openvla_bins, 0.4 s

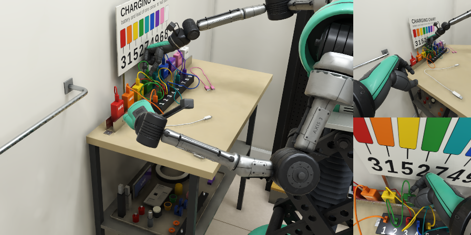R -108 -173 1561, -34 94 6, -82 -33 46, 0, tips 11 35 125, 17 55 126, 7 45 63, -10 43 56, -22 42 51. L -66 17 1134, 16 39 91, 53 74 -41, 8, tips 15 -31 125, 15 -64 125, 6 -44 74, -10 -40 66, -21 -39 60. Base. Camera 744, 4 -87 -50

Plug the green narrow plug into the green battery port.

128 129 130 128 137 133 0 129 132 125 129 125 125 128 128 128 128 128 128 128 128 128 128 128 128 128 128 128 21 128 128 128 128 128 128 128 128 128 128 128 128 128 128 128 128 128 128
